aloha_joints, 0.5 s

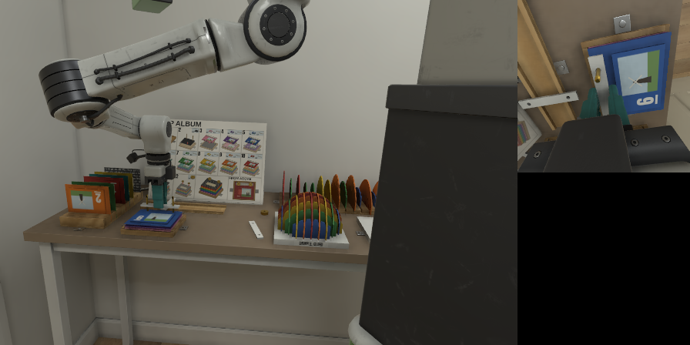R joints -73 73 110 100 -69 -74 91, 712 131 31, 0 0 -100, -83 56 0, 17. Torso joints 489. Base. Camera -217 330 372, 84 -49 -25, -49 -87 4
[-1.280, 1.268, 1.921, 1.745, -1.198, -1.295, 1.591, 0.18, 0.489, 0.000, 0.000, 0.000]

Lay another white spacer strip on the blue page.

[-1.278, 1.251, 1.934, 1.724, -1.182, -1.280, 1.600, 0.10, 0.489, 0.000, 0.000, 0.000]
